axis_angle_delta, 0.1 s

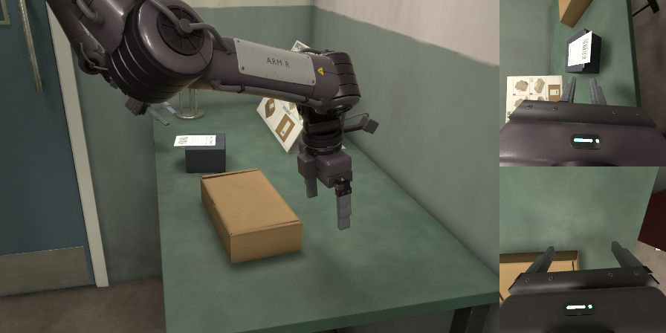R 565 -216 105, 14 -2 -99, -11 -99 0, 110. L 446 382 108, 48 -70 -52, -52 25 -82, 26. Base. Camera 112 -803 532, 40 81 -43, 90 -44 1

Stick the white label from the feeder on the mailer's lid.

right rotation: 1.00 -0.09 -0.02 0.1
left position: -0.5 -1.0 0.0; rotation: -0.65 -0.29 0.71 0.4
base: 0.0 0.0 0.0
